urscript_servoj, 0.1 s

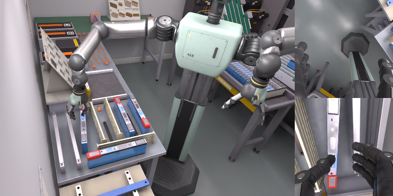R joints 68 70 -79 85 -76 -12 148, 505 -517 176, 7 -7 -99, 71 -70 10, 31, tips 0 -25 145, 23 23 146, 0 23 146, -23 23 146. L joints 151 44 -130 125 -73 37 -109, 423 245 467, 0 0 -100, 0 -100 0, 126, tips 0 76 145, 23 -74 147, 0 -74 147, -23 -74 147. Torso joints 925. Base. Camera 1231 68 1039, -75 -22 -62, -37 92 12
servoj([1.1877, 1.2218, -1.3810, 1.4908, -1.3348, -0.2017, 2.5878]) # right
rq_move(193) # right
set_thumb([0.000, -0.025, 0.145]) # right
set_index([0.023, 0.023, 0.146]) # right
set_middle([0.000, 0.023, 0.146]) # right
set_ring([-0.023, 0.023, 0.146]) # right
servoj([2.6318, 0.7705, -2.2767, 2.1829, -1.2680, 0.6375, -1.8973]) # left
rq_move(0) # left
set_thumb([0.000, 0.076, 0.145]) # left
set_index([0.023, -0.074, 0.147]) # left
set_middle([0.000, -0.074, 0.147]) # left
set_ring([-0.023, -0.074, 0.147]) # left
set_torso([0.925])
set_base([0.000, 0.000, 0.0000])

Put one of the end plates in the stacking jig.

servoj([1.2466, 1.0979, -1.4376, 1.2750, -1.2872, -0.2159, 2.4955]) # right
rq_move(194) # right
set_thumb([0.000, -0.025, 0.144]) # right
set_index([0.023, 0.024, 0.146]) # right
set_middle([0.000, 0.024, 0.146]) # right
set_ring([-0.023, 0.024, 0.146]) # right
servoj([2.6325, 0.7707, -2.2768, 2.1819, -1.2689, 0.6390, -1.8984]) # left
set_base([0.000, 0.000, 0.0004])
